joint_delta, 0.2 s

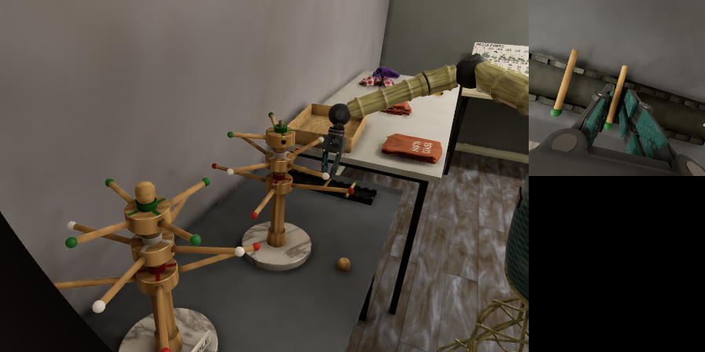R joints 97 57 62 90 -67 -61 -71, 775 -372 68, -3 31 -95, 100 7 0, 20. Torso joints 619. Camera 330 903 756, 44 -76 -47, -86 -51 2

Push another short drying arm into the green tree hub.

R496499498498500507502500
